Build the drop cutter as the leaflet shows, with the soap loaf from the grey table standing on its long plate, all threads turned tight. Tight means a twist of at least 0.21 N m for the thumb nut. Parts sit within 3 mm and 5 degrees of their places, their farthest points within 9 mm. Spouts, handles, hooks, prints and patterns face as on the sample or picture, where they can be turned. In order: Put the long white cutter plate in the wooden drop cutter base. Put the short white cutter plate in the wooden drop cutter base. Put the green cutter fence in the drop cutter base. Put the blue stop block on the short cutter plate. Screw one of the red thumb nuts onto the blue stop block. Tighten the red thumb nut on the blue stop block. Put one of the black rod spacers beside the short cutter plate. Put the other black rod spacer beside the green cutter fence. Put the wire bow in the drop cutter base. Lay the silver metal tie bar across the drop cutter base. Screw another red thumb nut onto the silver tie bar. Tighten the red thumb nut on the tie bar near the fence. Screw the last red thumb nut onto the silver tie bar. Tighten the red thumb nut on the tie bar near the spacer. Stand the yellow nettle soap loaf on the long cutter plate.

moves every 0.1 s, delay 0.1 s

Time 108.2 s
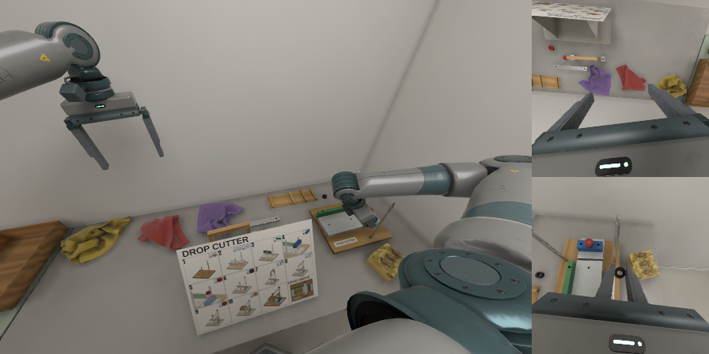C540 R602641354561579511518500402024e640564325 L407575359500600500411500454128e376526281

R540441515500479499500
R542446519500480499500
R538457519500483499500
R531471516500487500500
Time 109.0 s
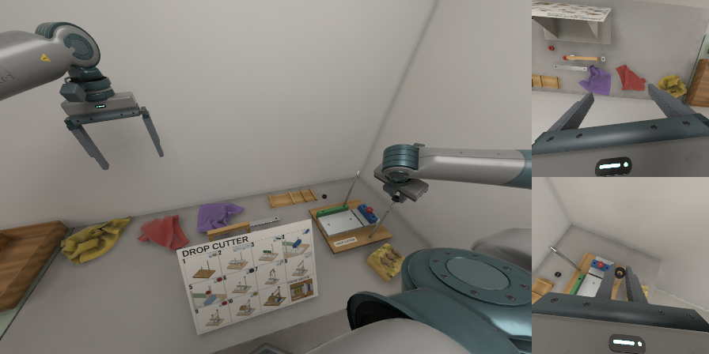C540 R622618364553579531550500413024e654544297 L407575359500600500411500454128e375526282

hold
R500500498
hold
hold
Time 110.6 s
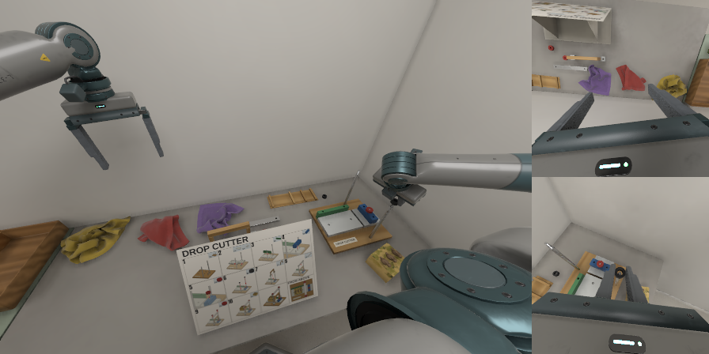C540 R622622363553579531550500414024e654544297 L407575359500600500411500454128e375526282

R499507499
R499507498
R500507498
R500506498
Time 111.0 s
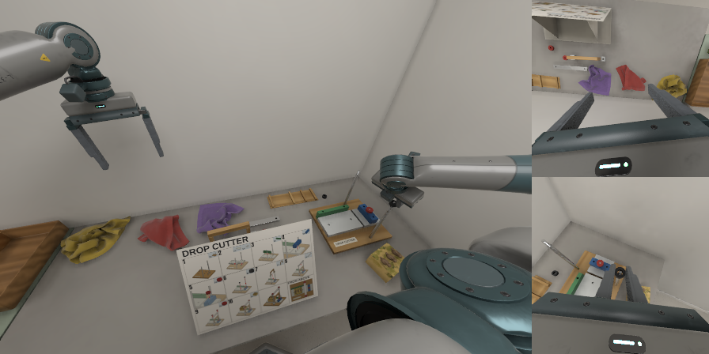C540 R622625363553579531550500414024e653544298 L407575359500600500411500454128e375526282

R500506499
R499506499
R499506499
R499506498
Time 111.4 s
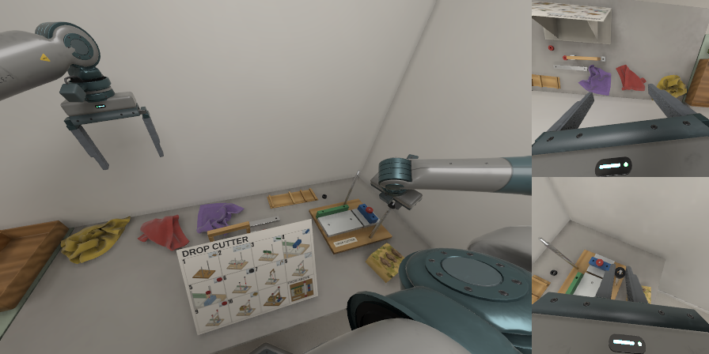C540 R622627364553579531550500414024e653545299 L407575359500600500411500454128e375526282

R500507498
R500505498
hold
hold
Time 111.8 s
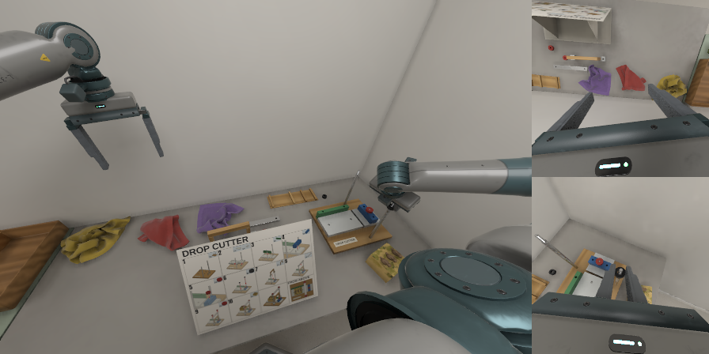C540 R622629363553579531550500414023e653545300 L407575359500600500411500454128e375526282

hold
R499510499
R499522499
R499535499
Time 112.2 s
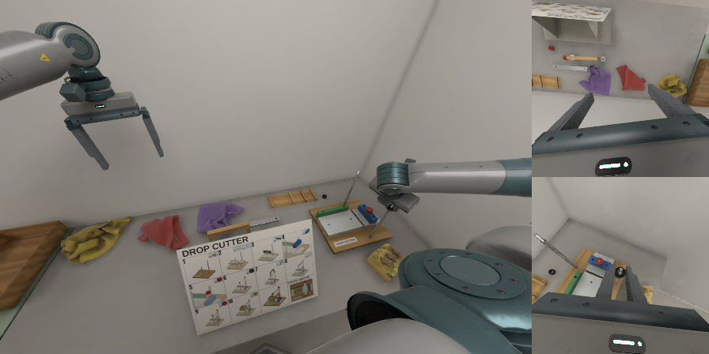C540 R622631364553579531550500414023e653545300 L407575359500600500411500454128e375526282

R499541499
R500545499
R499546499
R500547498
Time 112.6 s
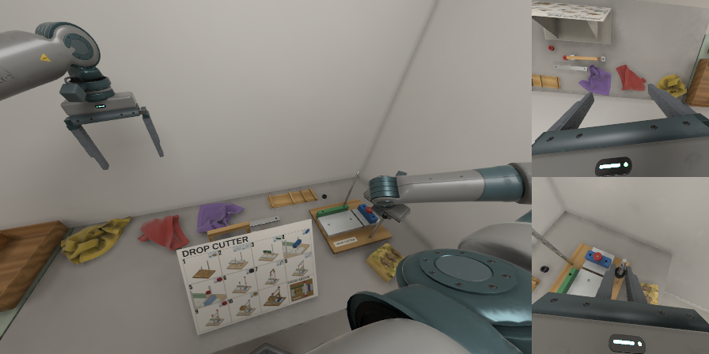C540 R622644364553579531550500414023e651549305 L407575359500600500411500454128e375526282

R499546498
R500547498
R500546498
R499547498
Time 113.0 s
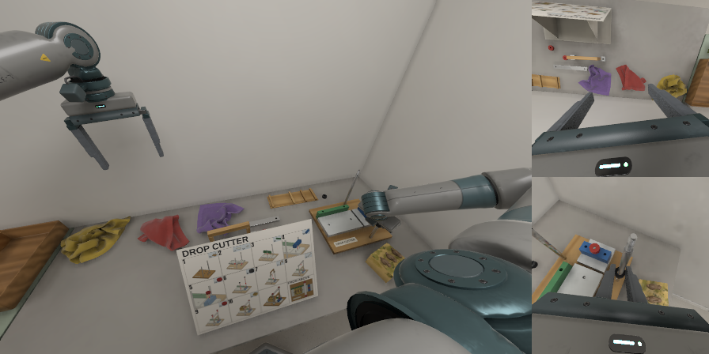C540 R622659363553579531550500414023e648555311 L407575359500600500411500454128e375526282

R499546498
R499543498
R500538499
R499530499
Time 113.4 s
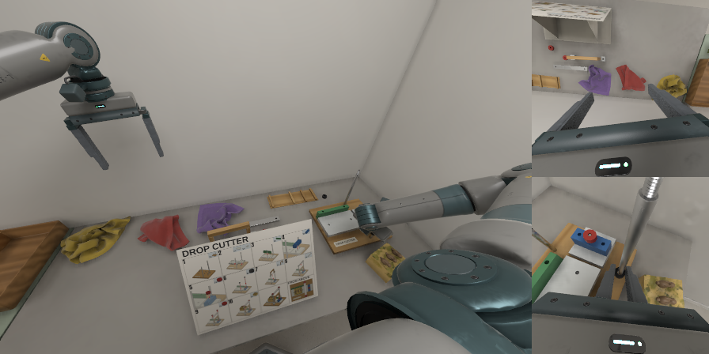C540 R622673363553579531550500414023e645563317 L407575359500600500411500454128e375526281

R500522499
R500513498
hold
hold
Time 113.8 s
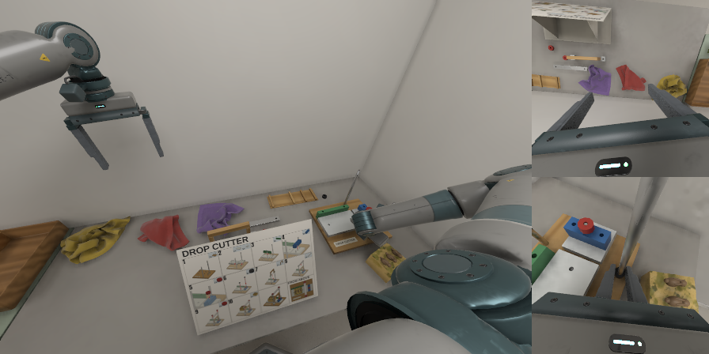C540 R622680363553579531550500414023e643567320 L407575359500600500411500454128e375526281

R499500499
hold
hold
R500499499500500500500
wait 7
R500499499500500500514
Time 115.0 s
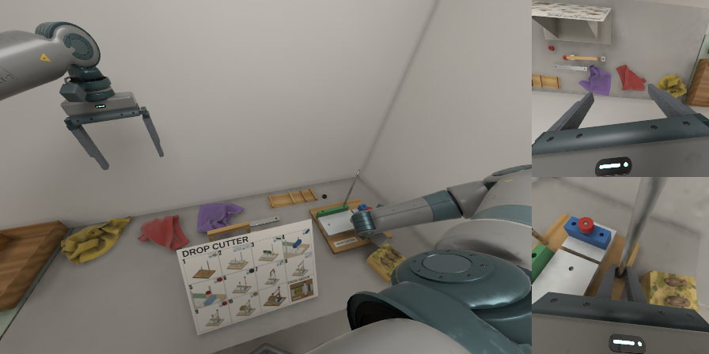C540 R622680363554578531550500414023e643568320 L407575359500600500411500454128e376526282

hold
hold
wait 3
R493490495500500501500
R487483493
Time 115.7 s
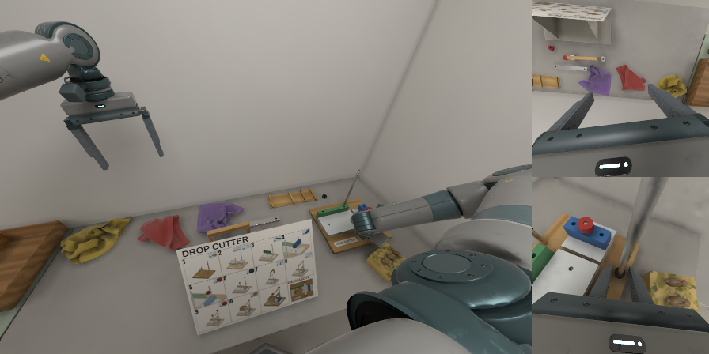C540 R622680363554578531550500414037e643568320 L407575359500600500411500454128e375526281

R480477493
R474477497500499500500
R464478507500498500500
R454480518500496500514
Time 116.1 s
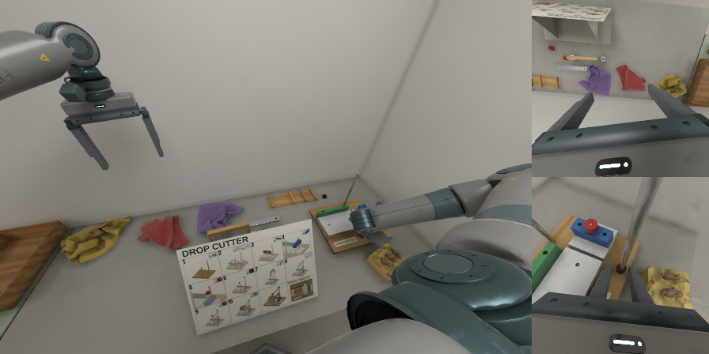C540 R616674362553579531551500414037e642567321 L407575359500600500411500454128e375526282

R448481530500495500500
R448481538500494500500
R453482547500494500500
R461483553500494500500
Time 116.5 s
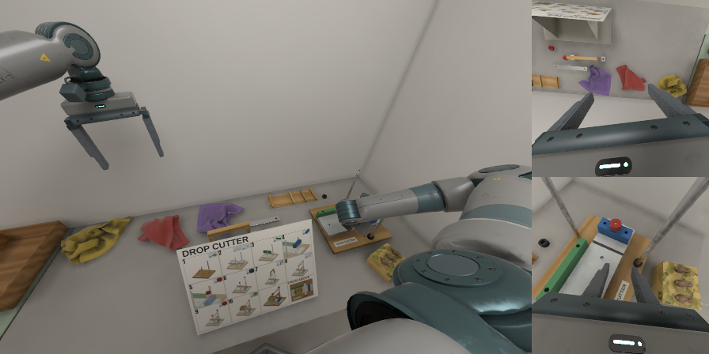C540 R601669371551579534555500417051e636573328 L407575359500600500411500454128e376526281

R473484560501494500500
R484487565501494500500
R493490567501494500500e483502518
R498493569501494500500
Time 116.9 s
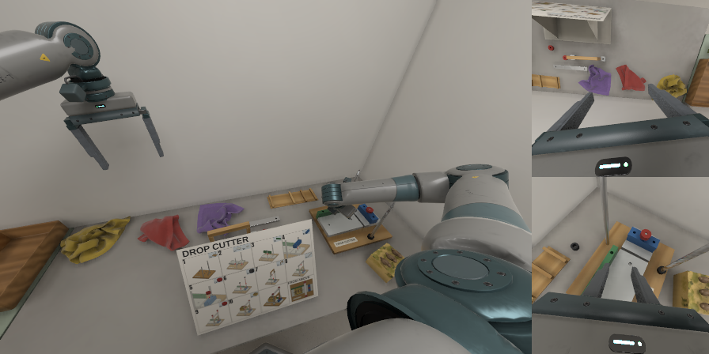C540 R593665387549579536560500420051e631576333 L407575359500600500411500454128e376526281

R498497570501493500500
R496501570501493500500
R492505569501492500500
R489508565501492500500
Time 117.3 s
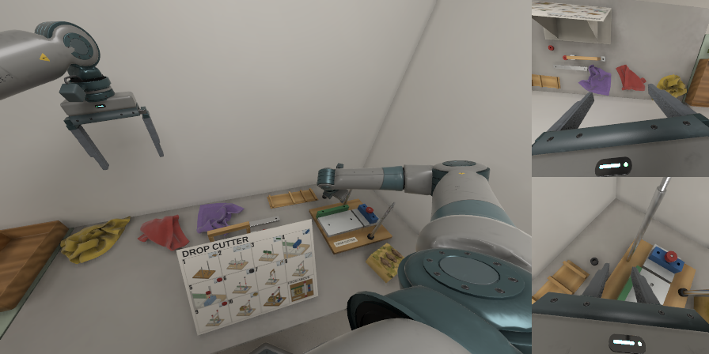C540 R592664412546579540565500424051e623578340 L407575359500600500411500454128e375526281

R488509555501493500500
R489509542501494500500
R493506525
R496503512
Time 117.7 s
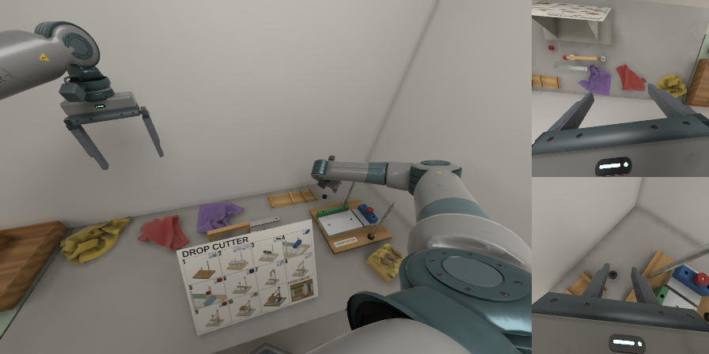C540 R589667428544579542570499429051e617581344 L407575358500600500411500454128e376526281

hold
hold
hold
hold
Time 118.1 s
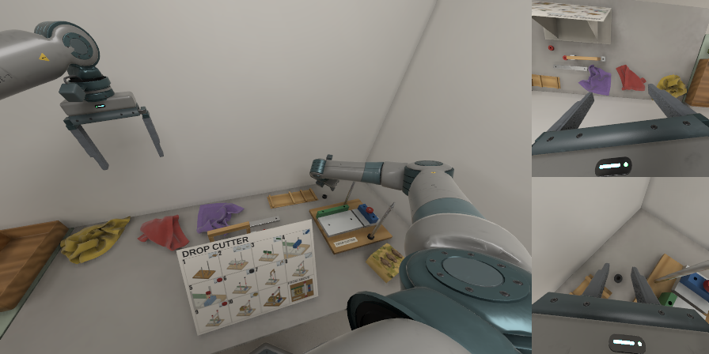C540 R588668431543579544571500430051e615582345 L407575358500600500411500454128e375526281

hold
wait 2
R500511498
R500523498
R499534498
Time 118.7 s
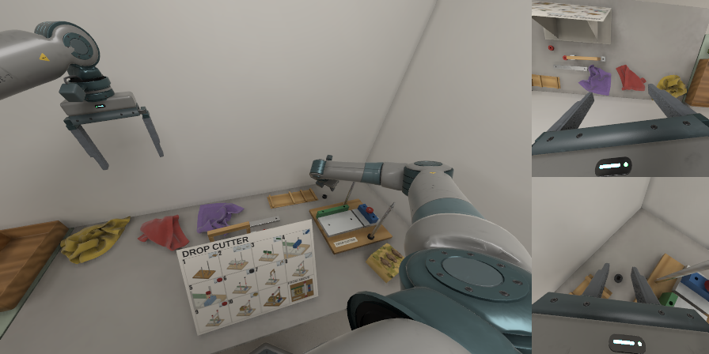C540 R588671431543579544571500430051e614584346 L407575358500600500411500454128e376526281

R499537499
R499535499
R499531499
R499521498
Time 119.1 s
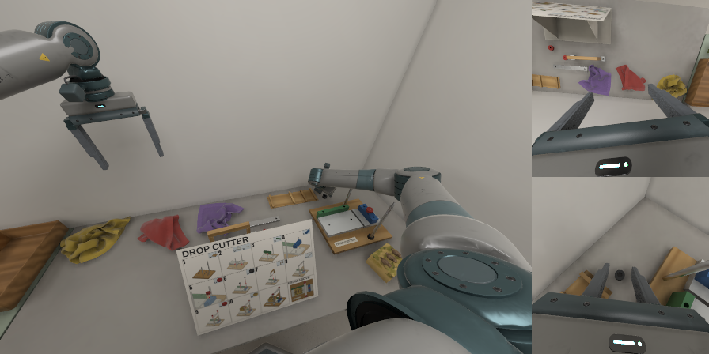C540 R588682431543579544571500430051e611589346 L407575358500600500411500454128e376526281

hold
hold
hold
hold
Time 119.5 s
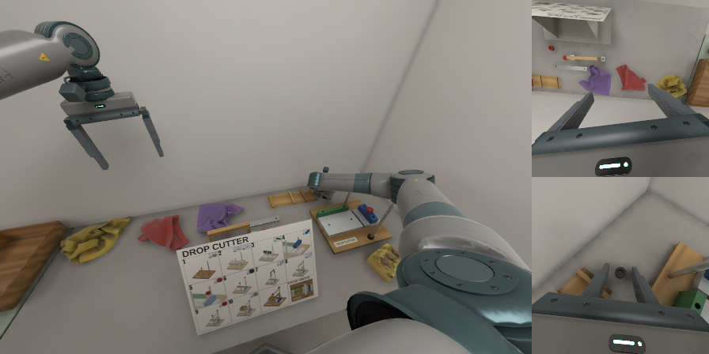C540 R588686431543579544571500430051e610591346 L407575358500600500411500454128e376526281

R500498499500500500460
hold
hold
hold
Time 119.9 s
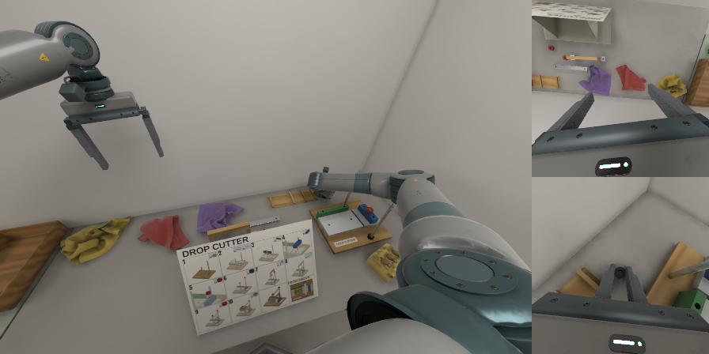C540 R588686431543579544571500430025e610591346 L407575358500600500411500454128e376526281

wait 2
R500488498
R500476498e505487502
R502463497
R504455495500499500500
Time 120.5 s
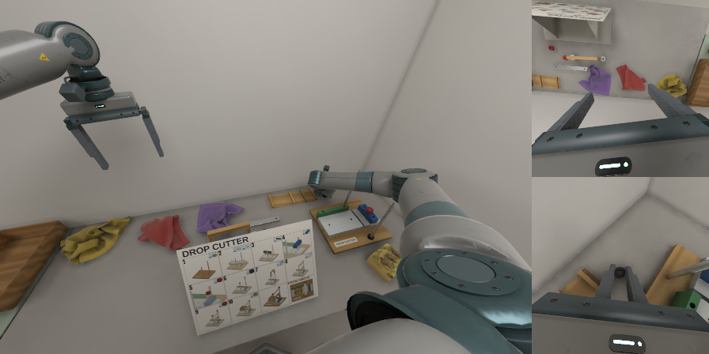C540 R588680431543579544571500430025e612588346 L407575358500600500411500454128e376526281

R507446491500498500500
R510438489500497500500
R512432488500497500500
R513429487500496500500
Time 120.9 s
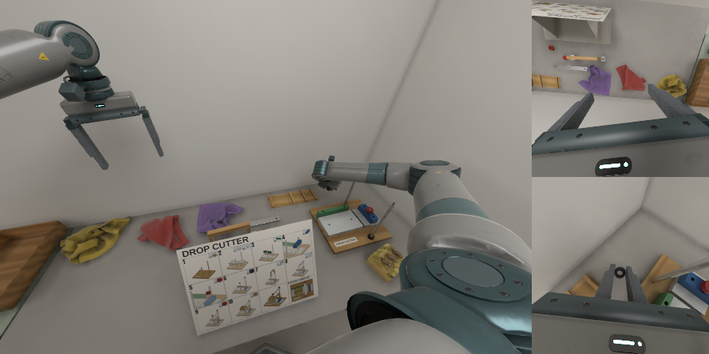C540 R590665429542579545573500432025e618581344 L407575358500600500411500454128e376526281

R513428487500496500500
R514429485500496500500
R515429485500496500500
R516430483500495500500
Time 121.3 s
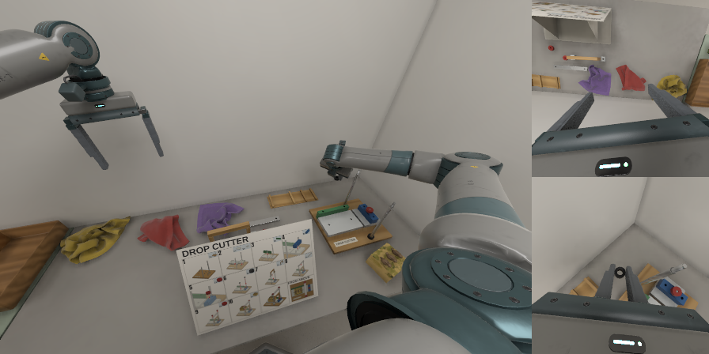C540 R594644425539579547576501435025e627571338 L407575358500600500411500454128e376526281

R519431481500494500500
R522434478500492499500
R525444475500491499500
R526456474500490500500
